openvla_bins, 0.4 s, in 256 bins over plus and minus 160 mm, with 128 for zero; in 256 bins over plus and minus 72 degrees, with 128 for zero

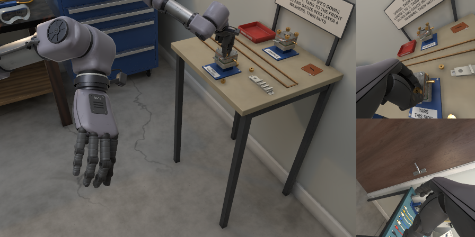R -172 85 660, -38 87 31, 56 48 -67, 96, tips 15 -12 123, 26 105 124, 5 106 125, -16 106 122, -40 102 103. L 191 -264 1355, -2 76 66, -49 56 -67, 9, tips 16 -34 124, 22 -59 125, 5 -58 125, -12 -43 56, -28 -40 51. Base. Camera 797, 3 -75 -66

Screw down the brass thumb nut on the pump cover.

128 128 128 128 128 128 255 128 128 128 128 128 128 128 128 128 128 128 128 128 128 128 128 128 128 129 97 101 0 127 129 129 128 128 128 128 128 128 128 128 128 128 128 128 128 128 128
